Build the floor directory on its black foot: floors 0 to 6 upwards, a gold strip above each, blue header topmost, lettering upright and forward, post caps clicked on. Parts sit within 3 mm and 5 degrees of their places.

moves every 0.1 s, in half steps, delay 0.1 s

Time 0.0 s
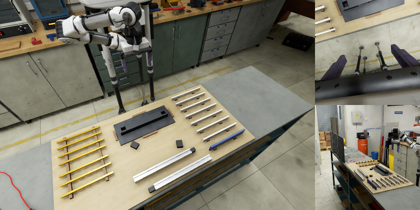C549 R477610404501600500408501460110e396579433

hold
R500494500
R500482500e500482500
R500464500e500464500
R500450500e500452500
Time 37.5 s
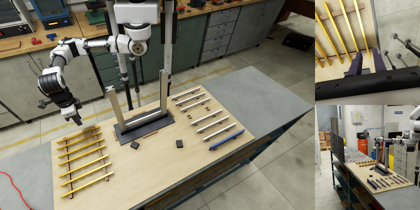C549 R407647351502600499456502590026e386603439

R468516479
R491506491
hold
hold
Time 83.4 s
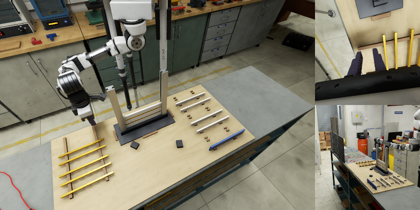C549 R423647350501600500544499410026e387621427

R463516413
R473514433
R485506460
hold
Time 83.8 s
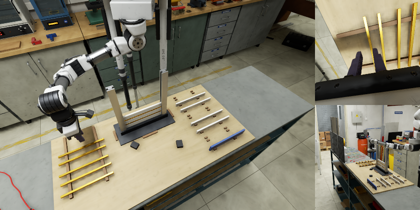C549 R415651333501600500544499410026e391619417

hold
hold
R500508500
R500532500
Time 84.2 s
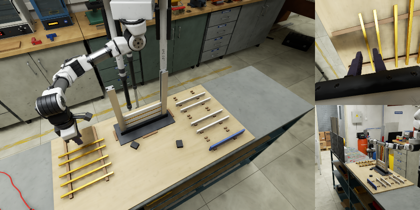C549 R415651331501600499544499410026e392618416

R500554500
R502562499
R502556499
R500542500
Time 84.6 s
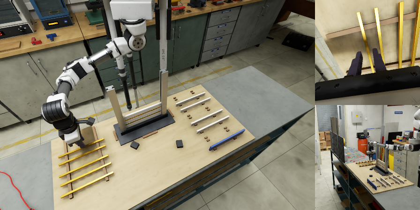C549 R415660331501600499544499410026e392623417

R500526500500500500474
R500512500
hold
hold
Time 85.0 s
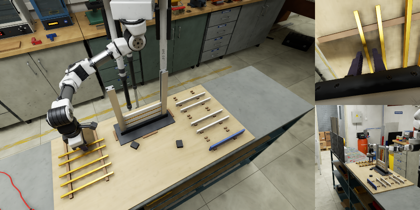C549 R415666331501600499544499410018e393627418

hold
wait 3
R500490500
R500462500
R499428503
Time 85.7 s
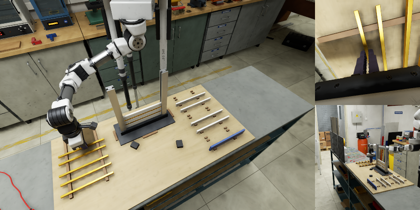C549 R415666331501600499544499410007e393626418

R499402507
R499390512
R500386513
R503386514
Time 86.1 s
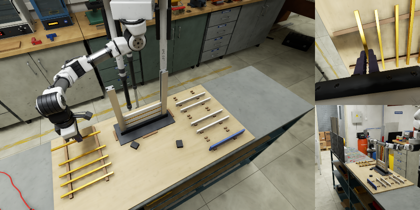C549 R415648333501600499544499410007e391618416

R508386514
R512386514
R516388517
R522390520
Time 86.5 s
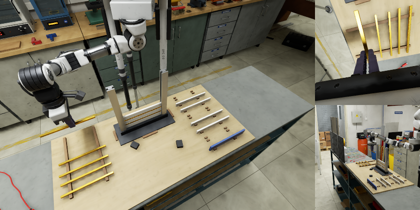C549 R416624336501600499544499410007e391605414

R530394522
R538396525
R549402528
R560410531502500499500
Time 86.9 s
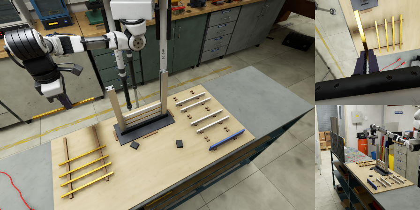C549 R422602340501600499544499410007e391584416

R574424535
R585438536
R598458538501500497500
R605476539
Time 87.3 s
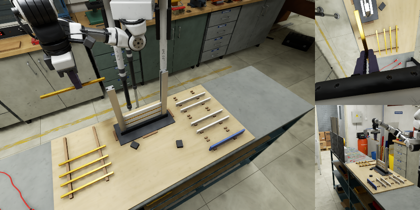C549 R437585347501600500544499410007e396569417

R607490538
R607498538501500497500
R609502539
R609506539503500496500
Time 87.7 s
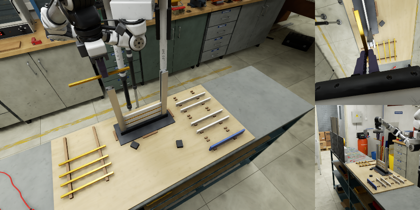C549 R458582356502600500544499410007e400565412

R608510537
R598520534
R571538526
R542546514
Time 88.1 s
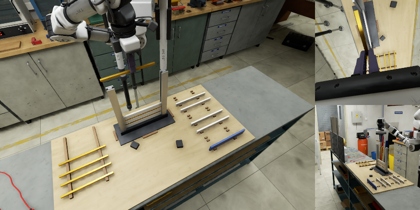C549 R478583363503600501544500410007e407563405

R516530505
R505510502
hold
hold
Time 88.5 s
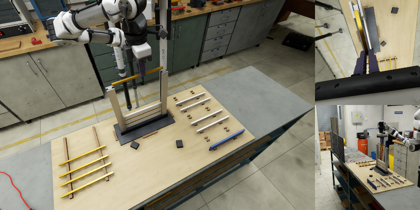C549 R486590366503600502544500410007e408565402

R497502499
R497514499
R498522501501500497500
R496518500
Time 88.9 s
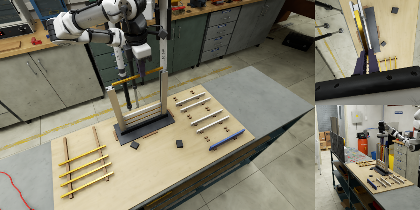C549 R486591366503600501544500410007e408566402

R492510498500500500500
R496510497497500504500
R500522500498500505500
R503542501498500505500
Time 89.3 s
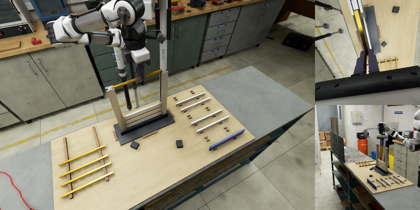C549 R485595366504600501544500410007e406568402

R503562501
R502584499498500501500
R500596500
R500602500
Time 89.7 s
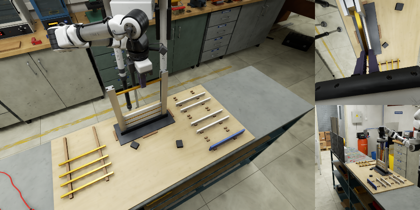C549 R485607366501600500544500410007e405574401

R500602500
R500600500
R500592500
R500570500
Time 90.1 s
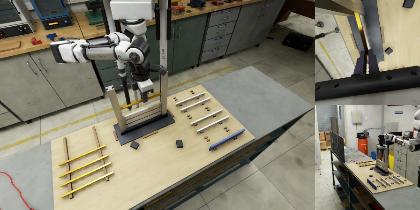C549 R485626366501600500544500410007e402586400

R500546500500500500513
R500522500
R500508500
hold
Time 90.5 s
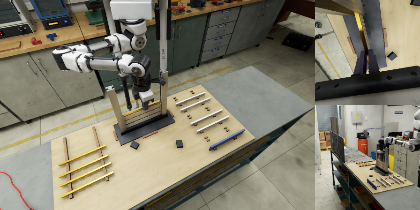C549 R485639366501600500544500410009e401593399

hold
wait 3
R501490502
R504462503
R506432503
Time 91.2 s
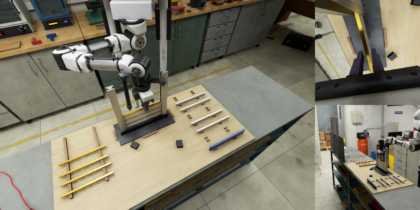C549 R485639366501600500544500410020e401592399

R507408501
R507396501
R510392501
R517392502500500500506
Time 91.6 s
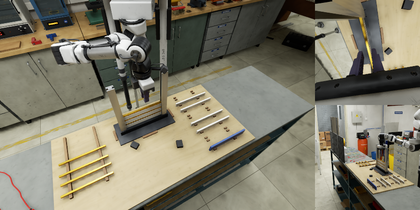C549 R487621366501600500544500410020e404585398

R525394500
R538398502
R554408503
R573424504
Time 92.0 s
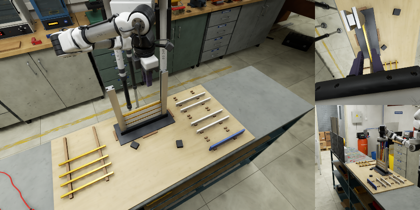C549 R492599367501600500544499410025e411573395

R590452504
R602480504
R607508504
R606526502500500500500
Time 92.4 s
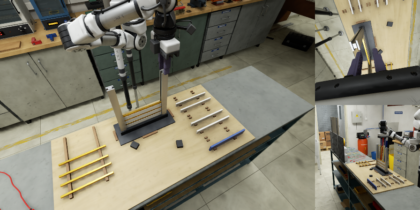C549 R509588368501600500544500410026e427564387

R600544501
R594556497
R588564494
R585570493
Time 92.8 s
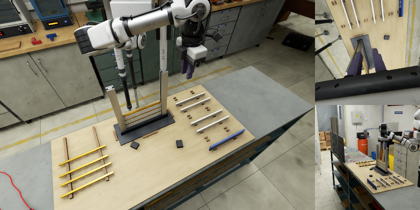C549 R530596368500600501544500410026e444565379

R581576490
R577580491
R573582488
R571584489
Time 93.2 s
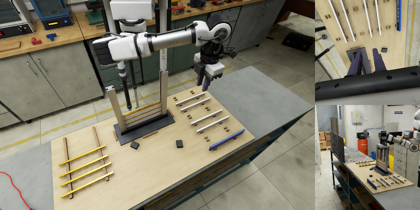C549 R547611367500600501544501410026e459572373

R569586488
R566586487
R563588486
R559586487
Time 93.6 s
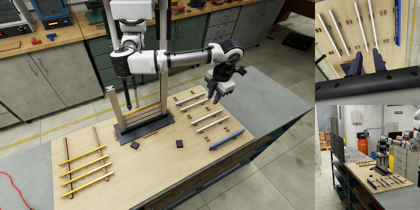C549 R562629364501600501544501410026e472581370

R552578488
R540560490
R520534494
R505510497
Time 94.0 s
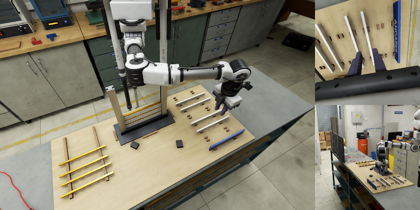C549 R573645362500600501544501410026e482591370

R500502500500500500500
hold
hold
Re496482502
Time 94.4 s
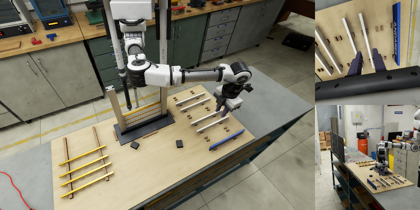C549 R573646362501600500544500410026e483591370

Re501452506
R500496500e502426512
Re508416519
Re510420522
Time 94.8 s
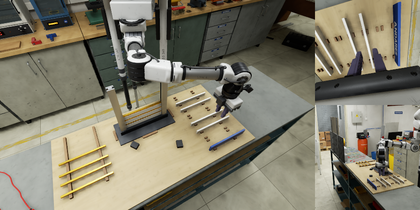C549 R573646362500600501544500410026e483583371

Re514424526
Re518428529
Re522432532
Re525436534
